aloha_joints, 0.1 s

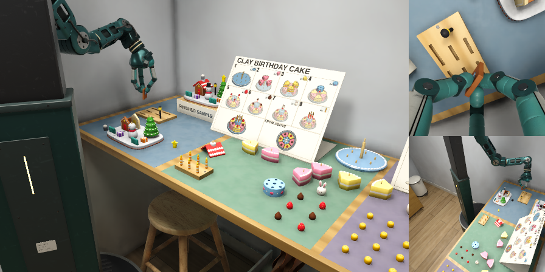R joints 40 25 73 -39 -88 -105, 391 -345 128, 1 0 -100, 45 89 0, 8, tips 0 -14 152, 10 6 151, -10 6 151. Torso joints 793. Base. Camera -928 -189 498, 87 -27 -41, -30 -95 0
[0.690, 0.442, 1.282, -0.676, -1.542, -1.833, 0.05, 0.000, -0.014, 0.152, 0.010, 0.006, 0.151, -0.010, 0.006, 0.151, 0.793, 0.000, 0.000, 0.000]

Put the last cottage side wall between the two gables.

[0.697, 0.484, 1.213, -0.705, -1.739, -1.540, 0.00, 0.000, -0.007, 0.149, 0.004, 0.003, 0.148, -0.005, 0.003, 0.149, 0.793, 0.000, 0.000, 0.000]
